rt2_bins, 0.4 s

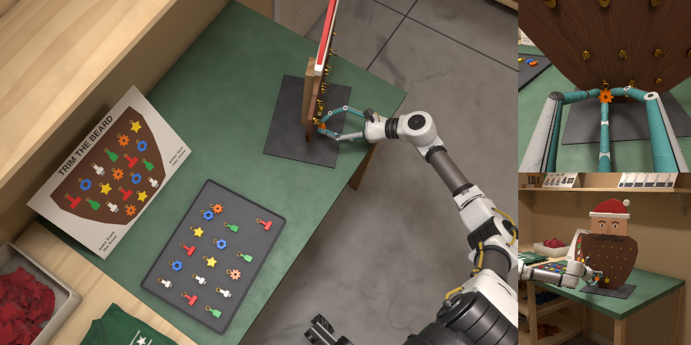R 617 -480 76, 75 47 -46, 26 -85 -45, 21, tips 0 -15 199, 15 10 199, -15 9 199. Base. Camera 195 87 1415, 31 -23 -93, -66 -75 -3

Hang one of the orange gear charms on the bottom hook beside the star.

0 129 128 126 128 128 128 223 128 120 130 141 135 132 117 133 131 128 128 128
